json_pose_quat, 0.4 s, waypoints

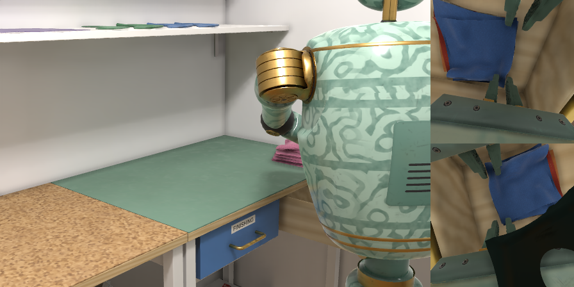R 390 -184 713, -21 22 -95, 77 64 -2, 16. L 320 -101 715, -2 -1 -100, -77 -64 2, 16. Base. Camera -1004 572 1312, 96 -16 -24, -17 -99 0
{"right": {"position": [0.390, -0.184, 0.713], "rotation": [0.143, -0.420, -0.894, -0.056], "gripper": 0.016}, "left": {"position": [0.320, -0.101, 0.715], "rotation": [0.009, 0.906, -0.422, -0.008], "gripper": 0.016}, "base": [0.000, 0.000, 0.000]}

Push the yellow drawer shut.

{"right": {"position": [0.384, -0.189, 0.713], "rotation": [0.162, -0.425, -0.890, -0.017]}, "left": {"position": [0.314, -0.107, 0.715], "rotation": [0.050, 0.905, -0.422, -0.026]}}
